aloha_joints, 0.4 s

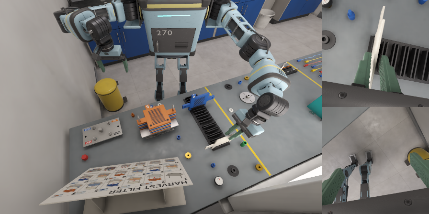R joints 117 61 -82 118 99 -100 58, 419 -290 239, 0 0 -100, 0 -100 0, 110. L joints 100 26 -76 37 100 -74 -61, 701 261 112, 18 -42 -89, -92 -39 0, 15. Torso joints 450. Base. Camera 985 -10 726, -57 -6 -82, -5 100 -4
[1.754, 0.455, -1.319, 0.644, 1.749, -1.288, -1.068, 0.14, 2.041, 1.071, -1.430, 2.064, 1.722, -1.744, 1.008, 1.00, 0.450, 0.000, 0.000, 0.000]

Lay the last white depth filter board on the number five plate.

[1.754, 0.454, -1.318, 0.641, 1.748, -1.287, -1.069, 0.00, 2.042, 1.071, -1.430, 2.064, 1.722, -1.744, 1.008, 1.00, 0.450, 0.000, 0.000, 0.000]
